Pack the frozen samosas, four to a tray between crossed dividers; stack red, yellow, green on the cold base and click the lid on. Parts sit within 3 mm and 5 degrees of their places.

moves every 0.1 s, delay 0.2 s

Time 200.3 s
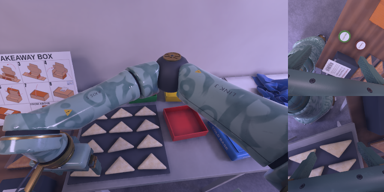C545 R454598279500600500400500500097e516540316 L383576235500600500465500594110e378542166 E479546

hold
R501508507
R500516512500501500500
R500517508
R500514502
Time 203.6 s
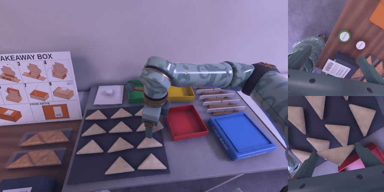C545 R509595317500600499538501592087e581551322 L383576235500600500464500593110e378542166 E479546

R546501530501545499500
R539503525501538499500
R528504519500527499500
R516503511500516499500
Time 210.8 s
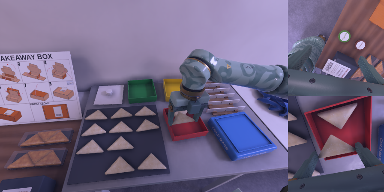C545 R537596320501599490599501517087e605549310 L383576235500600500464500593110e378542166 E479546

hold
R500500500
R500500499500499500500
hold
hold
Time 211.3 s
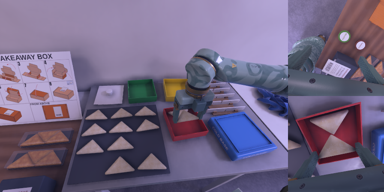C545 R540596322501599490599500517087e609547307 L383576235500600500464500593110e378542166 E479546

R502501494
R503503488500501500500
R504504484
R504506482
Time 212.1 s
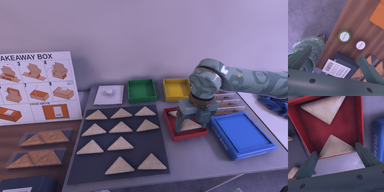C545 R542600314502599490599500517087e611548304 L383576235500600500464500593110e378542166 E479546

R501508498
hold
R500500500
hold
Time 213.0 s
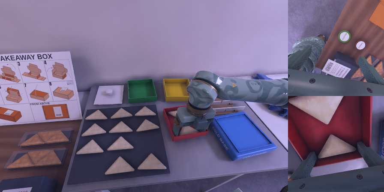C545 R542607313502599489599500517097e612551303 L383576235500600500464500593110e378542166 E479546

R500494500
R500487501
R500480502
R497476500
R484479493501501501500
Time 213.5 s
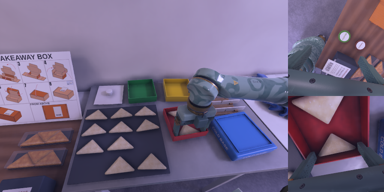C545 R542604313502599489599500517097e612550304 L383576235500600500464500593110e378542166 E479546

R469485485502501501500
R460492479502501500500
R455497476502501500500
R453499476502501501500
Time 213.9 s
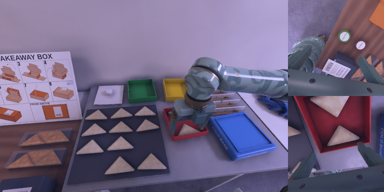C545 R535596310501600491599500516097e606550309 L383576235500600500464500593110e378542166 E479546

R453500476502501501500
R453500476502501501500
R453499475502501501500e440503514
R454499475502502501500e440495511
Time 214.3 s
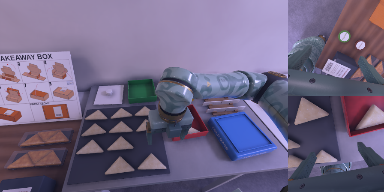C545 R515595300501600495599500514097e583556320 L383576235500600500464500593110e378542166 E479546

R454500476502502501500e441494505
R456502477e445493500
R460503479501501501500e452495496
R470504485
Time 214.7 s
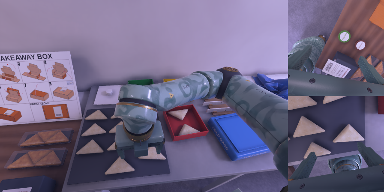C545 R494595289501600498599499512097e555555325 L383576235500600500464500593110e378542166 E479546

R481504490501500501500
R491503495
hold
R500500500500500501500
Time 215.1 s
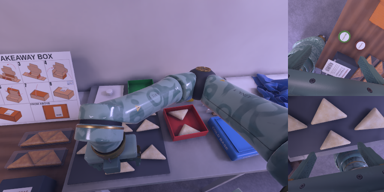C545 R481597282501600500599499511097e539554323 L383576235500600500464500593110e378542166 E479546

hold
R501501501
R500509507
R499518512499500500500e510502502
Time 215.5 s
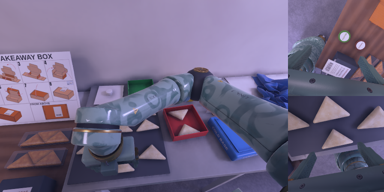C545 R480597282500600501599500511097e538555323 L383576235500600500464500593110e378542166 E479546

R500520509e508502502
R500516503e505506499
R501512497e502508498
R501510494
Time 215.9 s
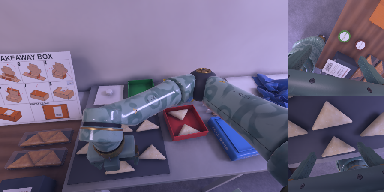C545 R479604285500600499599500511097e541556323 L383576235500600500464500593110e378542166 E479546

R501506492
R501501492
R501500495
hold
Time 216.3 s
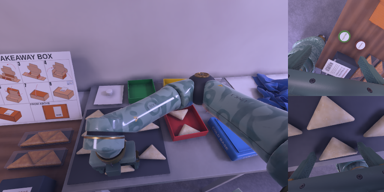C545 R480608283500600500599500511097e541559322 L383576235500600500464500593110e378542166 E479546

hold
hold
R500499499500500500487
hold
hold
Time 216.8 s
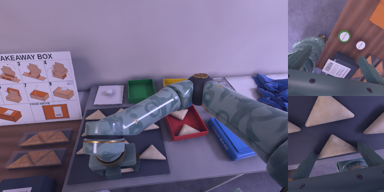C545 R480608282500600500599500511097e540559322 L383576235500600500464500593110e378542166 E479546

hold
R501498500
R501488500
R503478502500498500496
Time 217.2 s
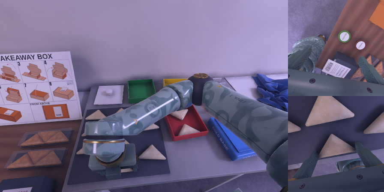C545 R480608282500600500599500511087e540559322 L383576235500600500464500593110e378542166 E479546

R515478511500489500500
R530482521500478500500
R542488528500470500500
R548493531500466500500
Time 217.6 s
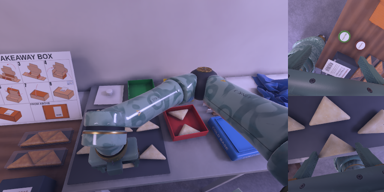C545 R483601284500600500598500518087e543553324 L383576235500600500464500593110e378542166 E479546

R549496533500465500500
R549496534500465500500
R549496533501465500500
R549495533501465500500
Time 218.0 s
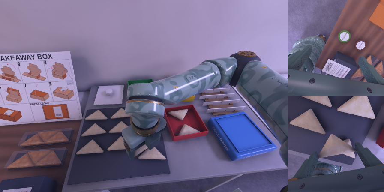C545 R502597298499600499578501563087e569543327 L383576235500600500464500593110e378542166 E479546

R550495533500464499500
R550496533500464499500
R547498532501466500500
R544501530501469500500
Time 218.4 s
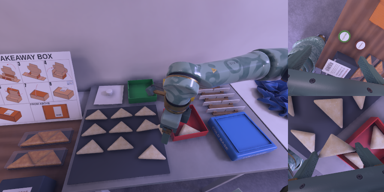C545 R524595312499600499534501594087e596535318 L383576235500600500464500593110e378542166 E479546

R534503523501476499500
R522504516501483499500
R511502508500492499500
hold
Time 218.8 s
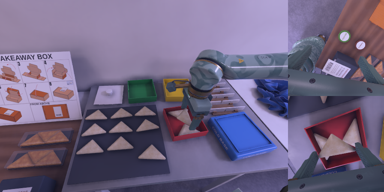C545 R542596324499600499489501599087e612532306 L383576235500600500464500593110e378542166 E479546

hold
R500500500
R502501501
R512504503501499500500
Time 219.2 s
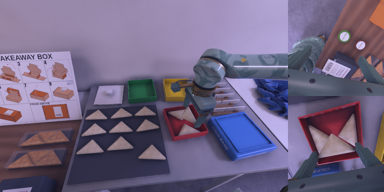C545 R545596326500600499482501598087e613532305 L383576235500600500464500593110e378542166 E479546

R521508504
R517512503501500500500
R509514502
R504513500
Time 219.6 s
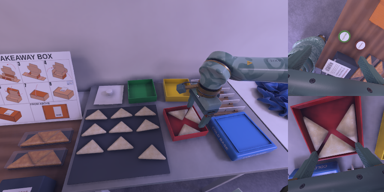C545 R550599328500600500482500598087e616533301 L383576235500600500464500593110e378542166 E479546

R502510500
R502505500
hold
hold
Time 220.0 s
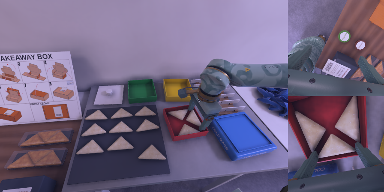C545 R552604328500600500482500598087e617535300 L383576235500600500464500593110e378542166 E479546

hold
hold
R500500499500500500510
hold
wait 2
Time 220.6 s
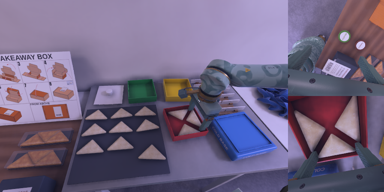C545 R552604328500600501482499598087e617535300 L383576235500600500464500593110e378542166 E479546

R499497500
R498487500
R494478499500498500500
R480479492500489500500
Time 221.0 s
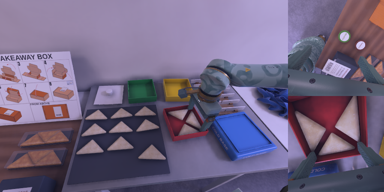C545 R552603328500600501482499598097e617535300 L383576235500600500464500593110e378542166 E479546

R464484486500478500500
R453491482499470500500
R447497479499467501500e458493535
R446500478500467501500
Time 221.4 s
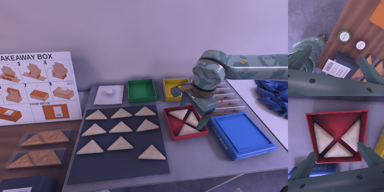C545 R541595324500600501459499591097e613532305 L383576235500600500464500593110e378542166 E479546

R446500478500466501500
R446500478499466501500
R445500478499466501500
R445500478500466501500
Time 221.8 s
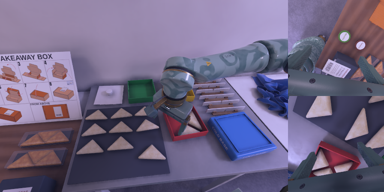C545 R517595315500600501420500560097e592530320 L383576235500600500464500593110e378542166 E479546

R446500479500467501500
R448502480499468501500
R452504481499470501500
R463504485500477501500
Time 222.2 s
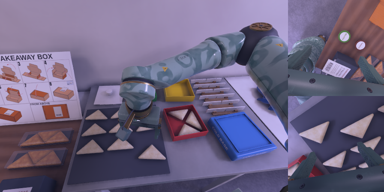C545 R493595306501600500401501512097e564528328 L383576235500600500464500593110e378542166 E479546

R476504491500485501500
R489503496500492501500
R497501498
hold
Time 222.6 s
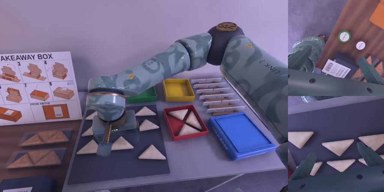C545 R479597300501600500402501482097e545528327 L383576235500600500464500593110e378542166 E479546

hold
R499509507500507501500
R499518512500513501500
R500519509500510500500
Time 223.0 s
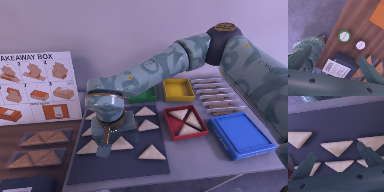C545 R479598300500600500402500482097e544528327 L383576235500600500464500593110e378542166 E479546

R501515502
R500512497
R500510495
R501506494
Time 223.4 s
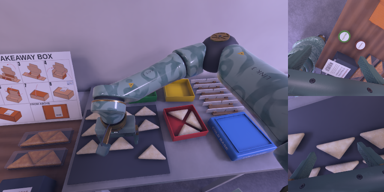C545 R479606303500600500400500493097e545533327 L383576235500600500464500593110e378542166 E479546

R501503493
R501501495
hold
hold
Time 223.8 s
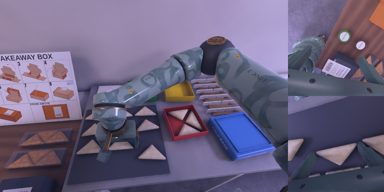C545 R479608301500600500400500493097e544535327 L383576235500600500464500593110e378542166 E479546

R500499500500500500488
hold
hold
hold
R500497499
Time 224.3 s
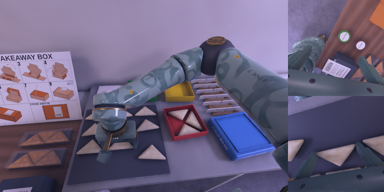C545 R479608300500600500400500493089e544535327 L383576235500600500464500593110e378542166 E479546

R500488499
R503478501500502500496
R518477509500515500500
R535481517500530500500
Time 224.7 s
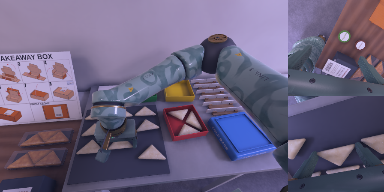C545 R479605300500600500400500494087e544534327 L383576235500600500464500593110e378542166 E479546

R548486523500539500500
R553491525500544499500
R555494526499547499500
R555495526500547499500
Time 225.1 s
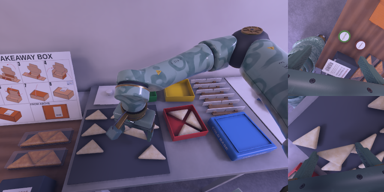C545 R495597308499600500408499540087e561530328 L383576235500600500464500593110e378542166 E479546

R554497526500546498500
R551498524500543498500
R540501519500533499500
R526504512500522499500
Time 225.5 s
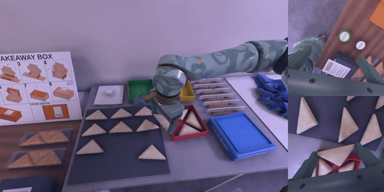C545 R518595320499600500456500590087e588532322 L383576235500600500464500593110e378542166 E479546

R513503506500512499500
R504501502
R501500500
hold
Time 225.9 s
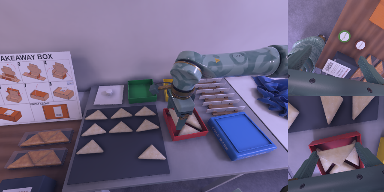C545 R528596324500600500483500599087e599533316 L383576235500600500464500593110e378542166 E479546

R500501499
R499509499500501500500
R499517498500502500500
R498518498
R497515498
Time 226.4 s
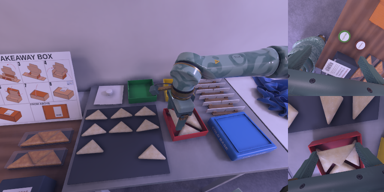C545 R528598324500600500484500599087e599534316 L383576235500600500464500593110e378542166 E479546

R498508499
hold
hold
hold
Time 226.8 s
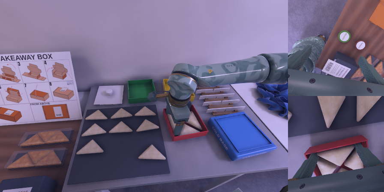C545 R527604324500600500485500599087e598537317 L383576235500600500464500593110e378542166 E479546

hold
R500500500500500500510
hold
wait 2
R501493500
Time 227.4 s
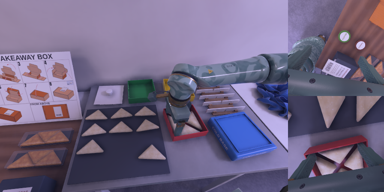C545 R527605324500600500485500599097e598537317 L383576235500600500464500593110e378542166 E479546

R502481500
R511477505501500500460
R526481513500501500460
R539489519500501500460
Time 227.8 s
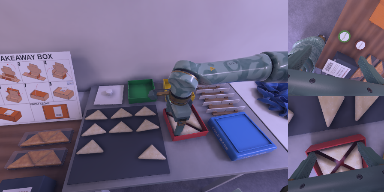C545 R527601324500600500485500599097e599535316 L383576235500600500464500593110e378542166 E479546

R546497523500501500460
R549500525500502499460
R549501525
R549501525500502499500
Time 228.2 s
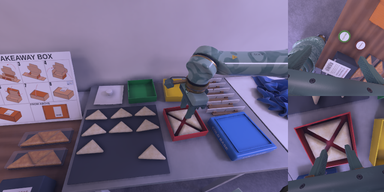C545 R543596331499600500486500599026e611533307 L383576235500600500464500593110e378542166 E479546

R549501525
R548502524501501499500
R546503523501502499500
R538504519
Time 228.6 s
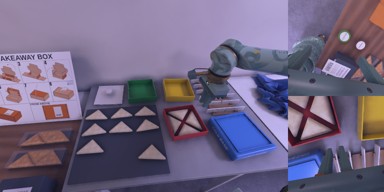C545 R564596343500600500488500599015e620533297 L383576235500600500464500593110e378542166 E479546

R527504514
R515503508
hold
R501500500
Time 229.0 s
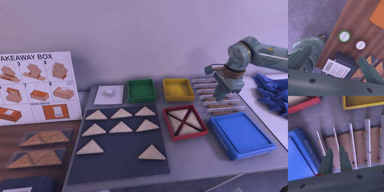C545 R580598351500600500490500600015e623534292 L383576235500600500464500593110e378542166 E479546

R500500500
hold
R499503500
R497509500500501500500
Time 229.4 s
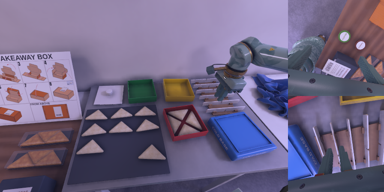C545 R582598352500600501490499600015e623534292 L383576235500600500464500593110e378542166 E479546

R497513500
R498514500
R500511499
hold
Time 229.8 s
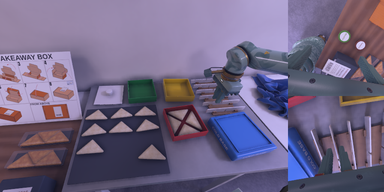C545 R581602352500600500491500600015e622535293 L383576235500600500464500593110e378542166 E479546

hold
hold
hold
R500500500500500500484
hold
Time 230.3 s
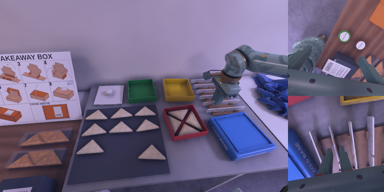C545 R581605352500600501491499600015e622535294 L383576235500600500464500593110e378542166 E479546

hold
hold
R500498499
R500489500
R498479499
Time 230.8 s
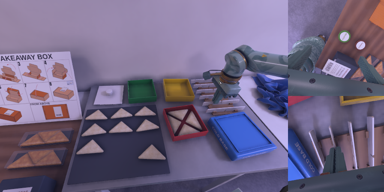C545 R581605352500600501491500600002e622535294 L383576235500600500464500593110e378542166 E479546

R489476492499494500500
R478480485499488500500
R467487477500483500500
R460492472500478500500
